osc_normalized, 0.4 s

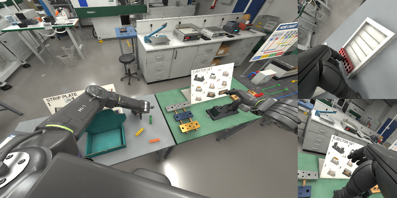R 495 -275 355, 29 22 -93, 96 -6 29, 81, tips 13 -10 103, 18 89 104, 3 90 105, -11 90 102, -24 88 86. L 514 204 26, -17 6 -98, -64 -76 6, 62, tips 13 10 103, 10 -92 102, 5 -36 62, -9 -34 56, -18 -33 50. Base. Head 14 50. Camera 125 14 725, 62 15 -77, 24 -97 0

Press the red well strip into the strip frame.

[0.013, 0.008, -0.004, 0.000, 0.000, 0.000, -1.00, 0.000, 0.000, 0.000, 0.000, 0.000, 0.000, 0.000, 0.000, 0.000, 0.000, 0.000, 0.000, 0.000, 0.000, 0.000, 0.006, 0.003, 0.211, 0.000, 0.000, 0.000, -0.47, 0.000, 0.000, 0.000, 0.008, 0.015, 0.010, 0.000, 0.000, 0.000, 0.000, 0.000, 0.000, 0.000, 0.000, 0.000, 0.000, 0.000, 0.000, 0.000, 0.000]
